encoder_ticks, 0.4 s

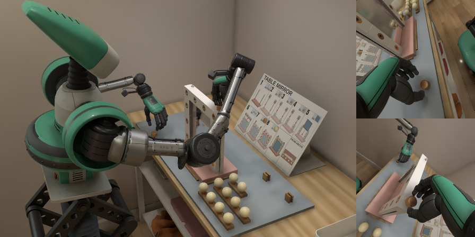R joints 75 15 -37 76 81 -100 -40, 532 -20 328, 0 0 -100, 0 100 0, 34, tips 15 22 124, 21 70 125, 4 71 126, -13 71 122, -28 74 110. L joints 1 55 6 98 89 -80 -69, 406 367 67, 0 1 -100, -34 94 1, 42, tips 15 -18 125, 21 -75 125, 4 -76 125, -13 -76 122, -27 -78 109. Torso joints 265. Base. Camera -148 -1183 1026, 35 80 -49, 91 -41 -2
2901,2218,1627,2915,2966,916,1592,34,15,22,124,21,70,125,4,71,126,-13,71,122,-28,74,110,2058,2674,2112,3158,3064,1142,1260,42,15,-18,125,21,-75,125,4,-76,125,-13,-76,122,-27,-78,109,265,0,0,2048

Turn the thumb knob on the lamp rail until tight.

2846,2268,1650,3048,2985,899,1653,34,15,22,124,21,71,125,4,71,125,-13,71,121,-28,73,110,2061,2673,2110,3155,3064,1142,1258,42,15,-18,125,21,-76,125,4,-75,125,-13,-76,122,-28,-78,109,265,0,0,2048
